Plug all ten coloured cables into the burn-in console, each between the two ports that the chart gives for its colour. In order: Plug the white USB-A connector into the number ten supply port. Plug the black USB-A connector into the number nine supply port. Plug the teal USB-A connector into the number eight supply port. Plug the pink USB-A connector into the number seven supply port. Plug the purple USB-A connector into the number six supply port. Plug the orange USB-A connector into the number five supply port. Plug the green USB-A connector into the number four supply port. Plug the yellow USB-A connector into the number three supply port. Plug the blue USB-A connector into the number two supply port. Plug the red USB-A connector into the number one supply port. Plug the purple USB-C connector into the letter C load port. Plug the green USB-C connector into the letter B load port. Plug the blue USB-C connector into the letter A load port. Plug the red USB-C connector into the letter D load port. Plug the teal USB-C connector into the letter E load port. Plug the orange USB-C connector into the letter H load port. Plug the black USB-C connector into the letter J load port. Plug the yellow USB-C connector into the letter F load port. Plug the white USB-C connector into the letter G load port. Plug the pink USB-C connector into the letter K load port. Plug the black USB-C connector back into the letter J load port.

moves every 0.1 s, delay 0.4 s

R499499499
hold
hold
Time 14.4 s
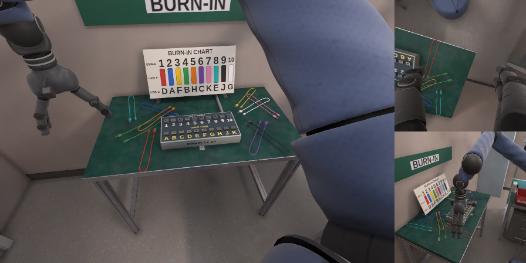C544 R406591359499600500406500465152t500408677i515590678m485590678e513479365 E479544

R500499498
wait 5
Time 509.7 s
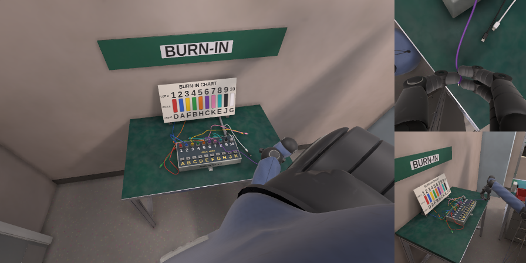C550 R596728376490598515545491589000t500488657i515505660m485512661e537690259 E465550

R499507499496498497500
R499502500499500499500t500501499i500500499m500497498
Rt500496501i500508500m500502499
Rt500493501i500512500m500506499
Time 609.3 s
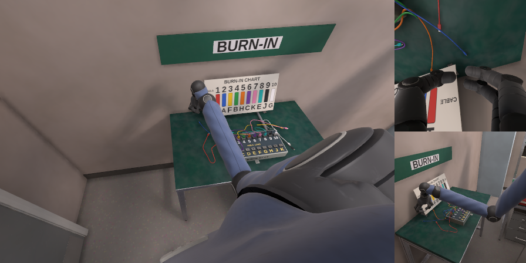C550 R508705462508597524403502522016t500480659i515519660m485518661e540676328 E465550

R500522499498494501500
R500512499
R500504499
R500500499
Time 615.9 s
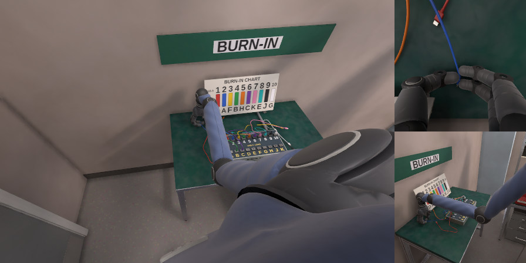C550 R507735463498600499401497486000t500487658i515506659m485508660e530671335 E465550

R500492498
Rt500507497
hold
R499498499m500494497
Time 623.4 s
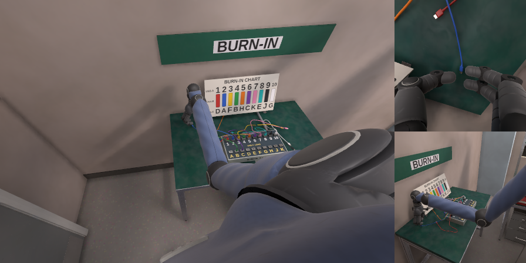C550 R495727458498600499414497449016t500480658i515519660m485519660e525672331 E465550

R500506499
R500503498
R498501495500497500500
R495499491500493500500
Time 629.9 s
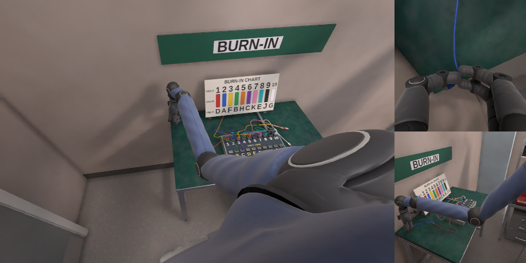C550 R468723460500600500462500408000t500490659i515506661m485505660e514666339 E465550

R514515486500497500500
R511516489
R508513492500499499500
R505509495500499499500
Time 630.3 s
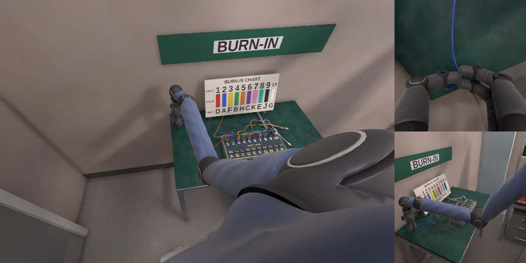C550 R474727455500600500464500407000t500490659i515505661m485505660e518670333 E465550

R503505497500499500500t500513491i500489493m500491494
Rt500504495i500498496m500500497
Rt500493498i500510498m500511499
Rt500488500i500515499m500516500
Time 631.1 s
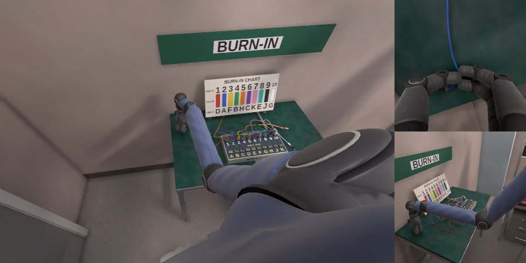C550 R479734451500600499467500405000t500488657i515509659m485509658e521673329 E465550

Rt500501500i500499500m500499500
R500497500
R501493501
R501487501
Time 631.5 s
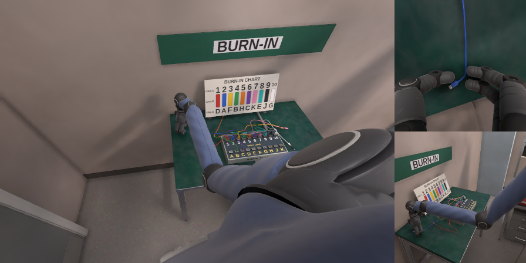C550 R478734451500600499467500405022t500477658i515521660m485521660e521673329 E465550

R498483502
R492480505
R491481505
hold
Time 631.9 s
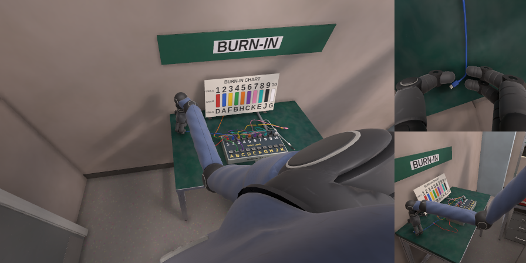C550 R479733452500600499467500406020t500478658i515521660m485521660e520672330 E465550

R499496500
hold
hold
R501499498501504500500
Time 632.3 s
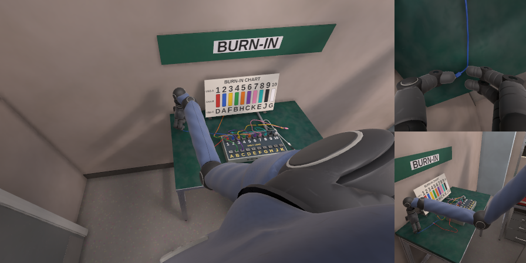C550 R476726454500600500467500405020t500478658i515521660m485521660e518670332 E465550

R502500497501510500500
R503501495500517500500
R504501494500523500500
R505502494500526500500
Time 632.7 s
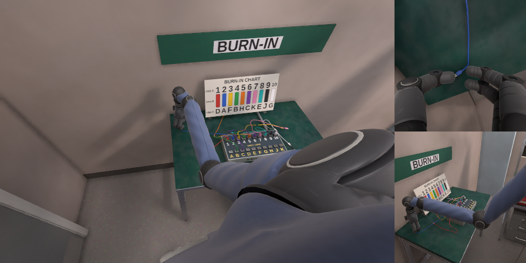C550 R476726454500600500465500406020t500478658i515521660m485521660e518671332 E465550

R506503494500527500500
R505503494500527500500
R505504495500526500500
R505505495501524500500
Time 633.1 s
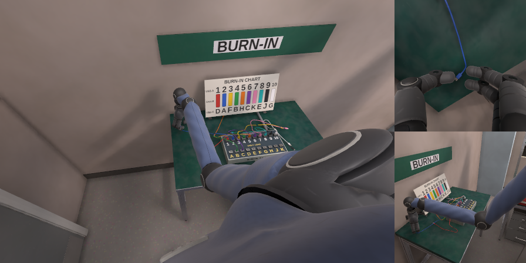C550 R478727452500600500438500422020t500478658i515521660m485521660e520672329 E465550

R505506495501521500500
R503506495500512500500
R501504497500504499500
R500502498
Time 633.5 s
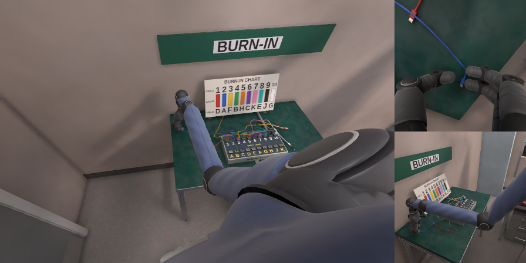C550 R481730451500600500413500451020t500478658i515521660m485521660e522674327 E465550

R500500499500500500500
hold
hold
hold
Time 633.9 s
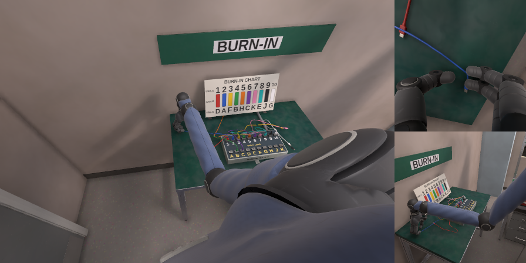C550 R481732450501600500408501461020t500478658i515521660m485521660e524675326 E465550

R500499498
R500500497
R500501497
R500501498
R500502498
R500502498
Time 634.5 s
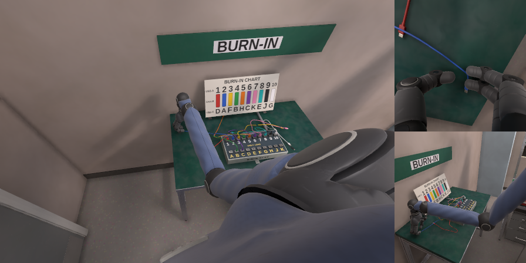C550 R482733450500600500408500461020t500478658i515521660m485521660e524675325 E465550

R499501498
R499500499
hold
hold
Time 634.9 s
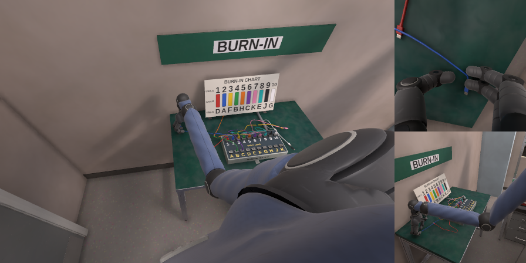C550 R482734449500600500408500461020t500478658i515521660m485521660e524675325 E465550

hold
hold
R500499499
hold
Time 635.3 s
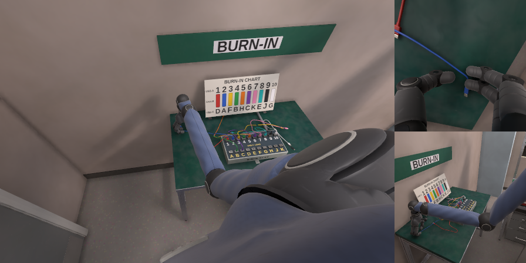C550 R481735449500600500408500461020t500478658i515521660m485521660e524675325 E465550

R500499499
hold
R500499498
hold
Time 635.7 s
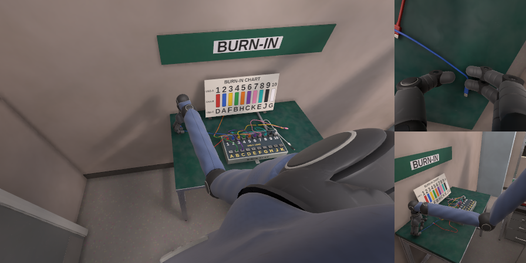C550 R481735449500600500408500461020t500478658i515521660m485521660e524675325 E465550

Rm500500501
R499500499
R498500498
R498499498
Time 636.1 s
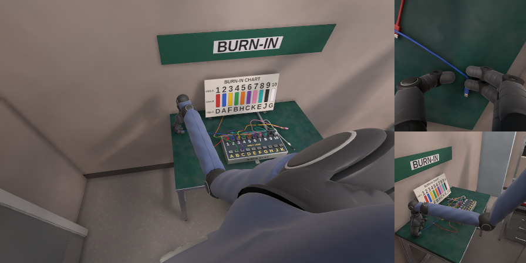C550 R481735449500600500408500461020t500478658i515521660m485520660e524675325 E465550

R498499498m500502501
hold
R498499498m500503502
R498499498
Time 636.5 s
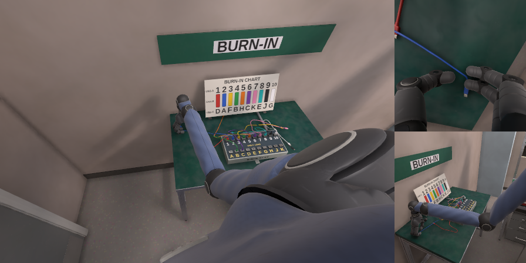C550 R481735449500600500408500461019t500478658i515521660m485519659e523675325 E465550

R498499498m500504502
hold
Rm500505503
hold
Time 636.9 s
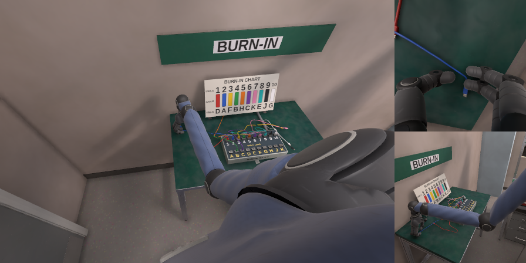C550 R480735449500600500408500461019t500478658i515521660m485518659e523675325 E465550

Rm500505503
Rm500506503
hold
R499500498m500506503
R499501498m500506503
hold
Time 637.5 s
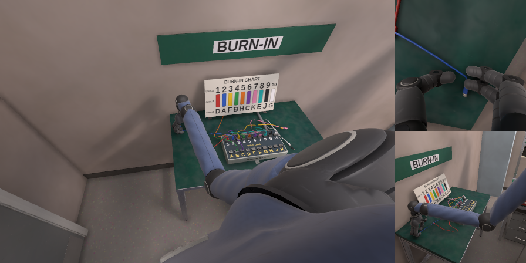C550 R480735449500600500408500461019t500478658i515521660m485519659e523675325 E465550

R499500498m500507504
R498500498
R497501498
R497501497
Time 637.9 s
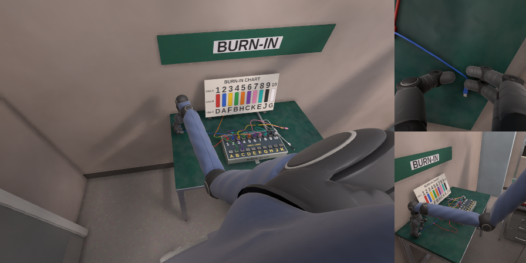C550 R480735449500600500408500461019t500478658i515521660m485519659e523675325 E465550

R497500497m500508504
Rm500509505
R498501498
R498501498
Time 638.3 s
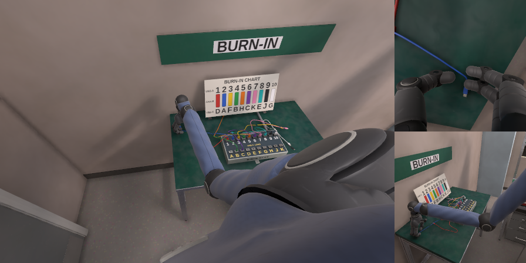C550 R479735449500600500408500461019t500478658i515521660m485519659e523675325 E465550

Rm500509505
hold
Rm500510505
Rm500510506
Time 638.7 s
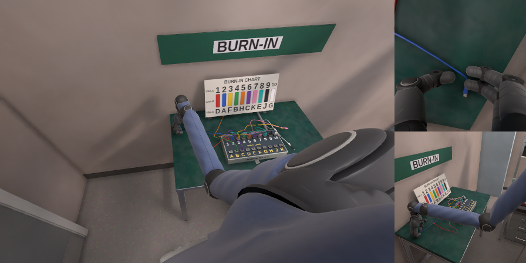C550 R479735449500600500408500461019t500478658i515521660m485519659e523675325 E465550

hold
R499499498
R498498498m500511506
R497498497
R497497497
R496496496
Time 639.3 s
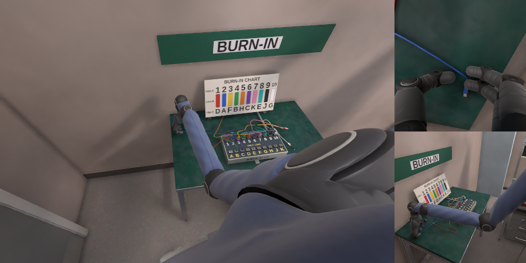C550 R479735449500600500408500461019t500478658i515521660m485520660e523675325 E465550

R494495497m500505502
R491495501m500502500
R492495503m500499499
R495496502m500494497
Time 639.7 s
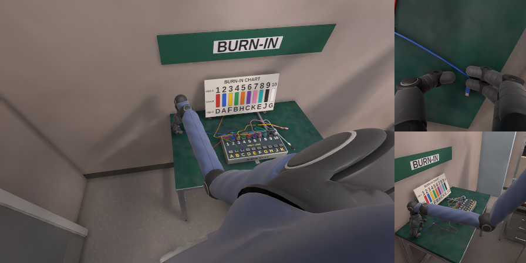C550 R478734448500600500408500461022t500478658i515521660m485525663e522675324 E465550

Rm500493496
Rm500494497
hold
hold
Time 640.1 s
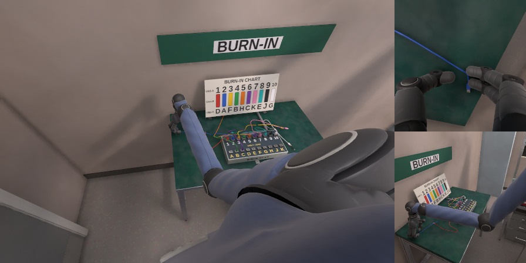C550 R475733448500600500408500461024t500478658i515521660m485528664e521674326 E465550

hold
hold
hold
hold
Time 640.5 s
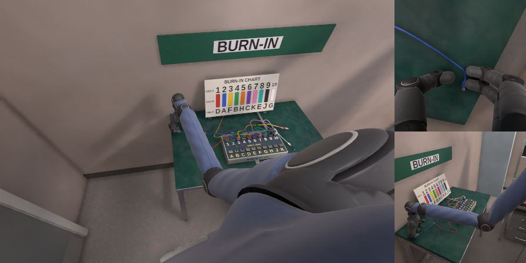C550 R475733449500600500408500461020t500478658i515521660m485521660e521674326 E465550

hold
Rt500499500
R498499500499501500500t500501499i500498499m500498499
R496499502498502499500t500499500i500499500m500499500
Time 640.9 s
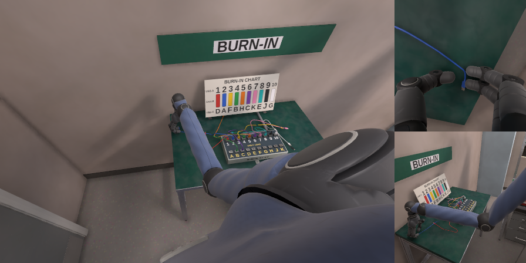C550 R475733449500600500408500461020t500478658i515521660m485521660e521674326 E465550

R494498503497502499500t500502499i500498499m500497499
R495499502497502499500t500504499i500496499m500496499
R495498502498503499500t500501500i500500501m500499500
R495498502498503499500t500499501i500501501m500501501
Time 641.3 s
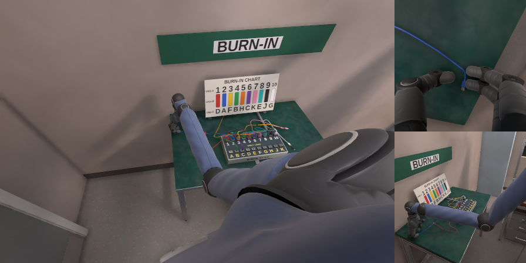C550 R474733449500600499407500462020t500478658i515520660m485520660e520673328 E465550

R495498502497502499500m500502501
R495499502497502499500t500499501
R496500501
R498502499
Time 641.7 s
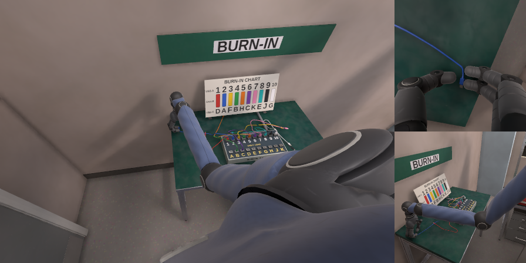C550 R473733450502600495406500466015t500480657i515518660m485518659e518671331 E465550

R500502499
R500502499
R500502499
R499503499
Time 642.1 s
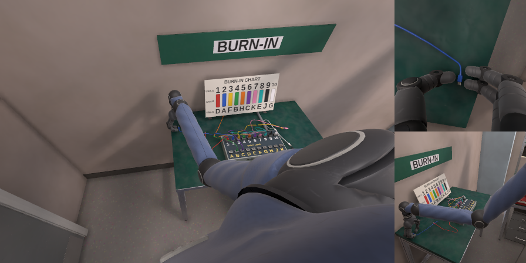C550 R471734451503600491405500468018t500479659i515519660m485519660e517669334 E465550

hold
R500497499
hold
Rm500501501
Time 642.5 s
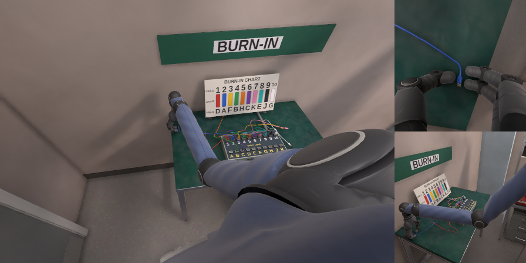C550 R471735452502600492405500468018t500479659i515519660m485519660e516669334 E465550

R500499498
hold
hold
R500498498501500500500
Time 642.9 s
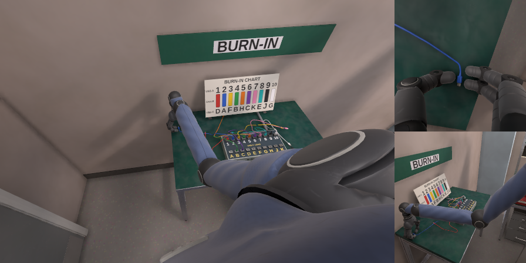C550 R471735452502600492405500468018t500479659i515519660m485519660e516669334 E465550

R501499497503500501500
R501499497505500502500t500505500i500495500m500495500
hold
Rt500505500i500495500m500495500
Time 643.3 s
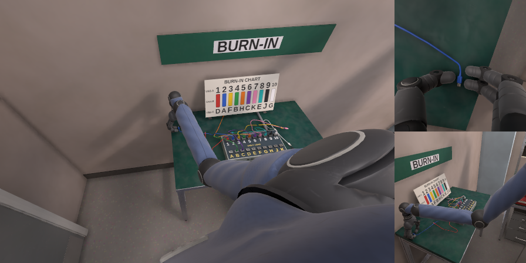C550 R471735451502600492405500468018t500479659i515519660m485519660e517669334 E465550

Rt500504500i500495500m500495500
R500499499t500503500i500495500m500495500
Rt500503500i500495500m500495500
Rt500498500i500495500m500501500
